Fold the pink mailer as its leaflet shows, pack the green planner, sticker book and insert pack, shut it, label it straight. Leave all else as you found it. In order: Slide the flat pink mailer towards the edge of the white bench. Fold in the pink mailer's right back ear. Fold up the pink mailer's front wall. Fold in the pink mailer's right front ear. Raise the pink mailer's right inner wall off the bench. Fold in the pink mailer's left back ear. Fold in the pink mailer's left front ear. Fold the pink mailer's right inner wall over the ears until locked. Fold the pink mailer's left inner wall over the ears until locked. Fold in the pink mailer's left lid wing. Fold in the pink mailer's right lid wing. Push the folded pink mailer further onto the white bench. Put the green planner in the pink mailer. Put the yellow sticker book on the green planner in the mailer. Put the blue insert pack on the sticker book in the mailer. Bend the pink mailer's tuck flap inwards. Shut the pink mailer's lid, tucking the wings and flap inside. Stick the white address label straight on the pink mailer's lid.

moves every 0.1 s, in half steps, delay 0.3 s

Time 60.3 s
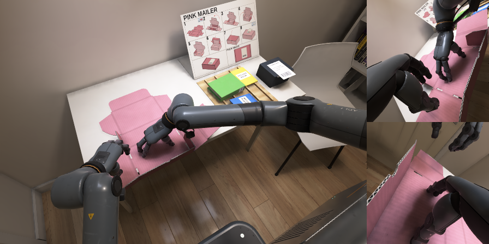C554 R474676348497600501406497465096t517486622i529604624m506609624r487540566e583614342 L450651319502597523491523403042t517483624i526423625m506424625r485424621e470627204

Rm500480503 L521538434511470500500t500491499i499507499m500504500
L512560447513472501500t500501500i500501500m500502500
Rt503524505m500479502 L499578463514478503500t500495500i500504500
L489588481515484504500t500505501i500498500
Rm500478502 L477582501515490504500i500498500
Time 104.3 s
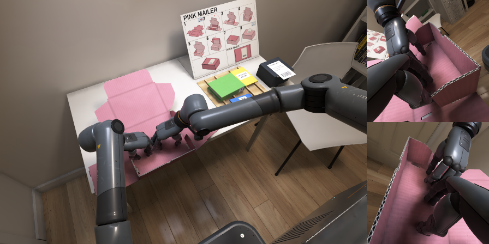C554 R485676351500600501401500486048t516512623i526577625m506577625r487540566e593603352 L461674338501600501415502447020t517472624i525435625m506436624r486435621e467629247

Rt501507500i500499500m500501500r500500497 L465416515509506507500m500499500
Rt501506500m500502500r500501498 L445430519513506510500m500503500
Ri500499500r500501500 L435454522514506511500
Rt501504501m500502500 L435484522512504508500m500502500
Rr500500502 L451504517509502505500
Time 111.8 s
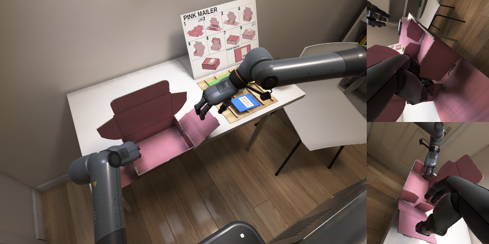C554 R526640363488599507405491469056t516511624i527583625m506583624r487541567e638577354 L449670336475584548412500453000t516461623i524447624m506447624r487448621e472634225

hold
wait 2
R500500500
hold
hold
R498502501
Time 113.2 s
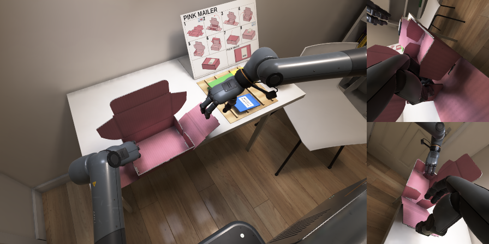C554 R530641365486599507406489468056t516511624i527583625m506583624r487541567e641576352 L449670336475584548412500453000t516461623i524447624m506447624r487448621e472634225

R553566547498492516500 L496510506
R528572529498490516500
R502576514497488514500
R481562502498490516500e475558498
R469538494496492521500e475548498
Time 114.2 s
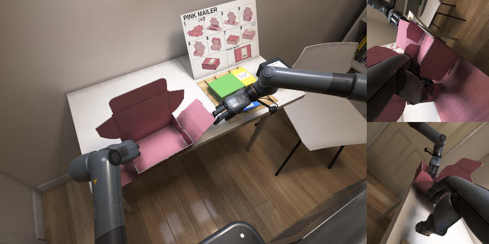C554 R538666375454589496421457456056t516511624i527583625m506583624r487541567e644599345 L448670337474584547412500452000t517461623i524447624m506448623r487448621e472634226

R440462472494498507500
R437470471493498503500e470498515
R439478470490498502500e466498517
R448486477490498502500 Lt508471486i498520490m500506497r500502499
R462494482491500504500
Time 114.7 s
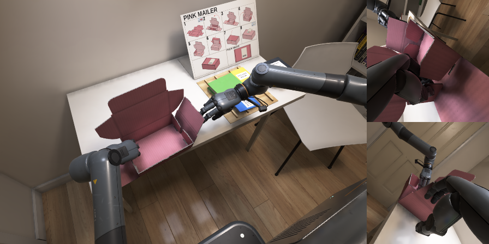C554 R523656368445583489427447456056t516511624i527583625m506583624r487541567e639602346 L448670337474584547412500452000t517461623i524447625m506448623r487449620e472634226

R478498490494500502500
hold
R499502503 Lt506470486m500503499r500501500
hold
R497502503
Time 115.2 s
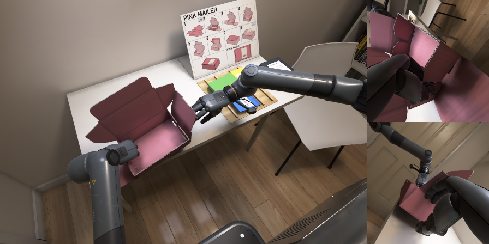C554 R513652363443581483429442460055t516511624i527583625m506582624r487541567e632604348 L447670337474584547413500451000t518461623i524447625m506450623r487452619e472634226

R485506505499496498500m500502501
R467512505497492497500
R449518503497490493500
R438526499497490488500m500502500
R441530491505496482500
R448538481517500479500m500503499e453478518 Lt504468485m500501500
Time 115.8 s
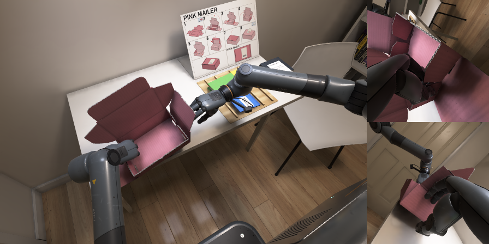C554 R509654363445581479430442458055t516511624i527583625m506582625r487541567e628605349 L447670337474584547413500451000t519462623i524447625m506450623r487453619e472634226

R455536478527502482500e469466520 L507518501497502497500t502468484i499518492m500503498
R461532480533504481500i500505500m500507500 L508522499
R466528482536506478500m500511501
R470524482536506478500i501506500m500514502
R474518485533506481500i501507500m500518502
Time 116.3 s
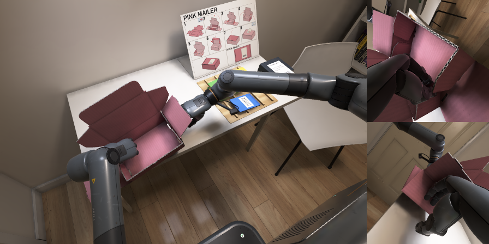C554 R499661362456589489425457451050t516511624i527579625m506575623r487541567e615603353 L446668337472584547413499450000t520465624i524447625m506453621r487453619e472634226

R473516488531508482500m500520502
R473520488531508480500i500505500m500520501r500499500e461464510
R469520485530506478500m500519500e472522495
R468520486529508476500i500498500m500518499 L522524506
R469518489526510475500i500497500
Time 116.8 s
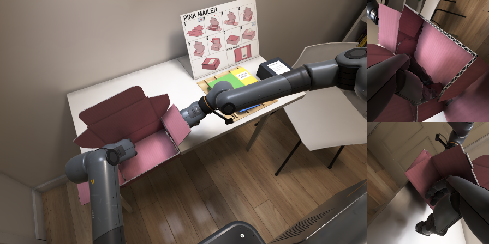C554 R498666362468593518417482447054t516511624i527585625m506578625r487541567e611588359 L445668337471584546414498449000t520468624i524448625m506454620r487453619e472634226

R469514489522508480500i500497500
Ri500498500m500504499 Lt504472486m500502499
R502500499506504493500m500492500 L505498502t504473487i499516492
R507498501m500488500
Rm500489500
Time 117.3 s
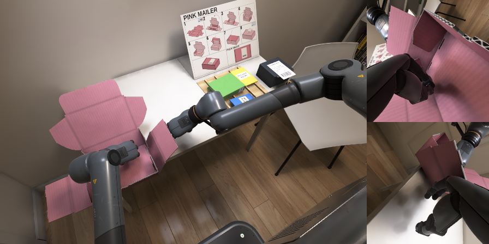C554 R493670360481591538413503450063t516511624i527584625m506596624r487540567e607595357 L447672337474585546413500451000t517457622i524449624m506453621r487453619e472634226

Rm500494500 L498502501t504473486m500503499
Li499517492
R501500497 Lt503478490i499515494m500502500r500499500
Lt502486494i499509496m500500501r500498501
Lt500494497i500505498m500498501r500497501
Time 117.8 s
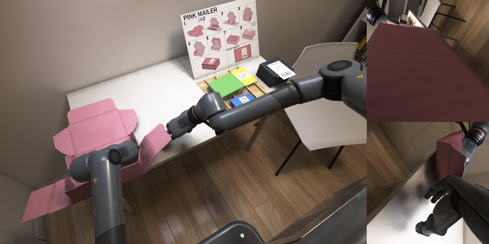C554 R494670360484590540413505452056t516511624i527583625m506584624r487540567e606596356 L448671338475585546413500451000t517457622i524449624m506453621r487453619e472634226

Lt499501499i500501499m500496502r500497501
R500502500500498500500 L499500498i500501500r500498501
Rt500499499i500498500m500499500
R509498505t500502499i500495500m500495500 L498500496497502499500t499504501i500495502m500493502r499494501
R523494512t500504499 L499502494497504497500t500518502i502480503m500486502r498481502
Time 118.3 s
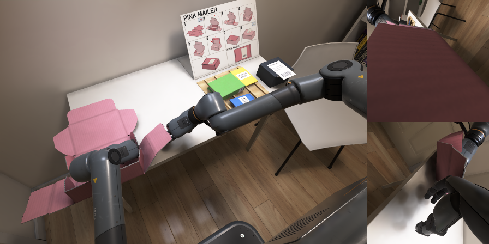C554 R494670360484590540413505452056t516511624i527583625m506584624r487540567e606596356 L448671338475585546413500452000t517460622i524448624m506450623r487450620e472634226

R539488520t500505500i500496500m500495500 L500502489492508497500t500528501i503473501m500476501r497471501
R551480526497502499500t501505500m500498500 L500502485487508495500t500526500i503474499m500475500r498478500
R553462523488504498500t500500501 L499500483480504489500t500516499i502484497
R550440515480508500500t500502500i500498500m500499500 L499500483474500485500i501493498m500491499r499494499
R543422509473512499500t500501500i500500501 L499500483471498484500
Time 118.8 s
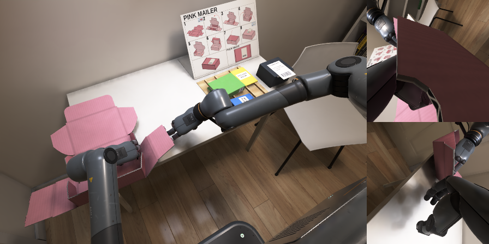C554 R500668363483590539413505451047t516514623i526578625m506578624r487540567e610593357 L448672336478588543411500455034t516480624i526427627m506430626r485427622e471633227

R538414503469514498500t500501500i500501500 L499502483469496485500t501500500i500501500
R515412489466516497500i500501500 L497502484469494483500i500501500
R488418477467518495500m500501500 L496502486469492483500e489490535
R471428473473516492500 L495508489473492488500
R468448477480512494500e473476508 L495514493479494492500
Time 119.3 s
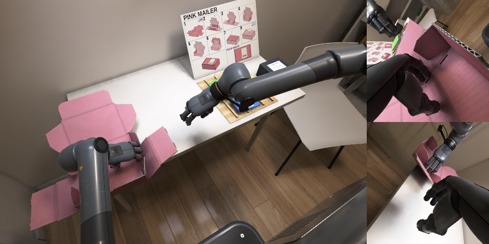C554 R512650366487597521408496461044t517516624i526578625m506577624r487540567e623577359 L448672330491598519411501454057t516490623i527417625m506417625r484417621e465629232

R478470485489506496500 L498514496487498495500
R493488494 L502512499493500499500
L511508506
L519504514
L530502524501498502500
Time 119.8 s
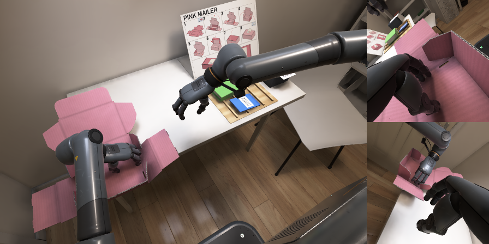C554 R506636360493600504404494472045t517516624i526578625m506578624r487540567e619570360 L447675327499600500413499450056t517490623i527417625m506417625r484417621e463627240

L538502532m500498500
R501502502 L546502537i500499500r500499500
L546502537
L546502537i500497500
L546502535500498500500
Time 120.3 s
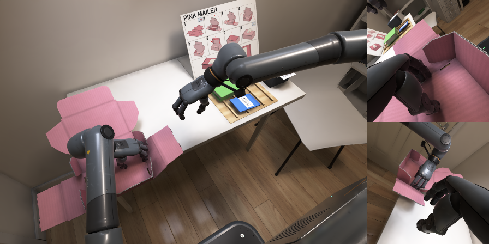C554 R507636360493600504404494472045t517516624i526578625m506578624r487540567e619570360 L454675333499600499414498449055t517490623i527419624m506417624r484417621e465628242

L546502537i500498501
L544502535501498502500i500498501
R500500500 L543502534501498502500
L545502533
L546502535500498500500
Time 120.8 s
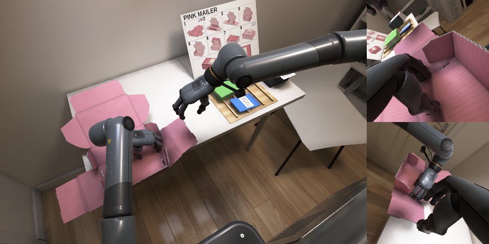C554 R507636360493600504404494472045t517516624i526578625m506578624r487540567e619570360 L467675342499600499414498448056t517490623i527417625m506417624r484417621e468629249

L544502535
L544502535
L544502535501498502500
R500500500 L536502528i500498499
L528502520
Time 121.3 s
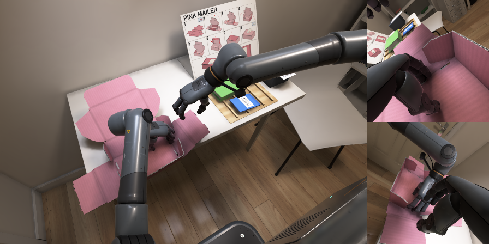C554 R507636360493600504404494472045t517516624i526578625m506578624r487540567e619570360 L478675352499600499415498447056t517490623i527417625m506417624r484417621e472630255

L516502513
hold
hold
Lm500501500
Li500500501m500501501
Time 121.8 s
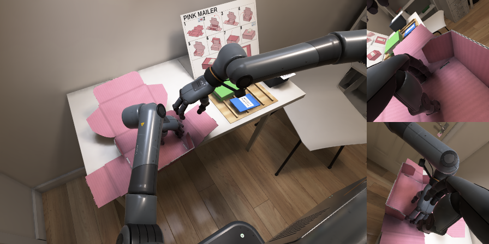C554 R507636360493600504404494472045t517516624i526578625m506578624r487540567e619570360 L486675357498600499416498446057t517490623i527416624m506416624r484417621e476630261

hold
hold
R500498500 Lm500501500
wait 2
Li500501500
L500502500500500500500
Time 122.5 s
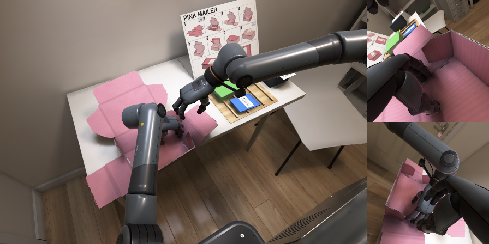C554 R507635360493600504404494472045t517516624i526578625m506578624r487540567e619570360 L486675357498600499416498446057t517490623i527416625m506417625r484417621e476630261

Re503508501 Li500501500
R501500502e506538498 Li500501499
Re511558495
R502500504498502501500e509568492 Lm500499500
Re506572489 Lm500499500
R501500502e503572486
R501500502e499570483
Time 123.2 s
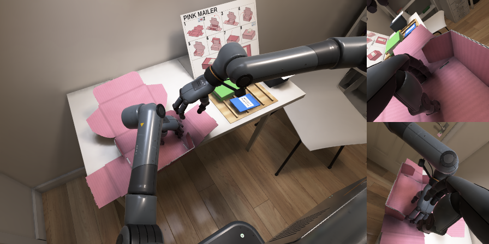C554 R507635360493600504404494472045t517516624i526578625m506578624r487540567e620576359 L486675357499600499416498446056t517490623i527418624m506418625r484417621e476630261

R501500502e493572479 Li500500501
R503500501e491562480
Re494534487
R500500500
hold
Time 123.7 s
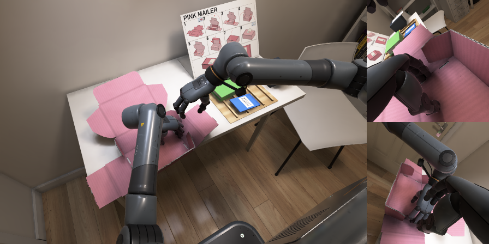C554 R507635360492600503404494472045t517516624i526578625m506578624r487540567e621596355 L486675357498600499416498446056t517490623i527417624m506417625r484417621e476630261

hold
hold
L495498493500492500500t500494501i500505500m500506500r500505500
L487496486501486497500t500488501i499510500m500511500r501511500
L477494477501484497500t500488501i499512500m500512500r501512500
L467492469502486499500t500489500i499513500m500512500r501512500
